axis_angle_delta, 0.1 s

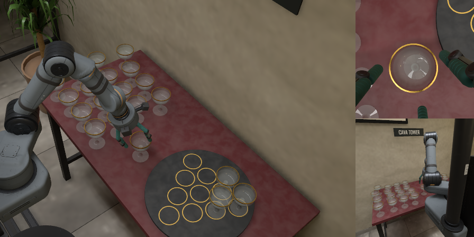R 536 -49 151, 35 -1 -94, 46 -87 18, 100. Base. Camera -74 -862 1416, 48 46 -75, 76 -65 8

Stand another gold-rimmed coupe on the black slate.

position: 1.1 0.1 -2.5; rotation: 0.51 0.81 0.29 0.1; gripper: 10.2
base: 0.0 0.0 0.0
